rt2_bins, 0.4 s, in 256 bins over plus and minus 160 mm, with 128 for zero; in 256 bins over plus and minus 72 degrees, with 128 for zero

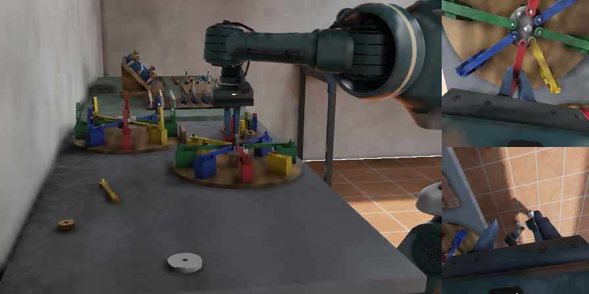R 499 -235 178, 1 0 -100, -46 -89 0, 69. L 561 144 87, 0 0 -100, 48 88 0, 11. Base. Camera -636 1100 427, 77 -59 -24, -61 -79 0

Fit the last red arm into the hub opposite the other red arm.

0 128 128 128 128 128 128 95 128 128 118 128 128 128 255 128 128 128
